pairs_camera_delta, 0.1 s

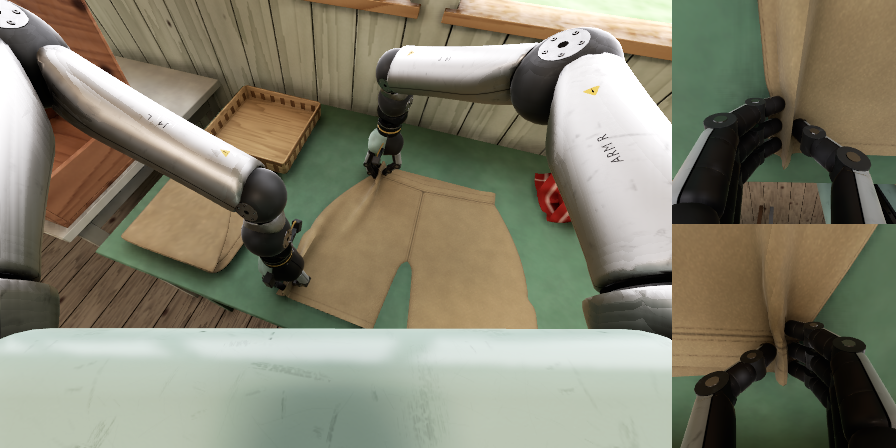R 134 -165 784, 0 50 87, -95 -28 17, 9, tips 0 -17 145, 23 9 147, 0 10 147, -23 9 147. L -110 130 616, 0 50 87, 92 33 -19, 7, tips 0 15 146, 23 -8 147, 0 -9 147, -23 -8 147. Base. Head 0 60. Camera 620, 0 -49 -87

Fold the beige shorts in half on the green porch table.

R: position x=+0 y=+1 z=+3 rotation rx=+0.0 ry=-0.1 rz=+0.0 grip=-9 thumb thumb_x=+0 thumb_y=+5 thumb_z=-1 index index_x=+0 index_y=-6 index_z=+0 middle middle_x=+0 middle_y=-5 middle_z=+0 ring ring_x=+0 ring_y=-5 ring_z=+0 | L: position x=-1 y=+2 z=+2 rotation rx=-0.1 ry=-0.2 rz=+0.2 grip=-7 thumb thumb_x=+0 thumb_y=-1 thumb_z=+0 index index_x=+0 index_y=+6 index_z=+0 middle middle_x=+0 middle_y=+6 middle_z=-1 ring ring_x=+0 ring_y=+6 ring_z=+0 | base forward=+0 left=+0 turn_left=+0.0
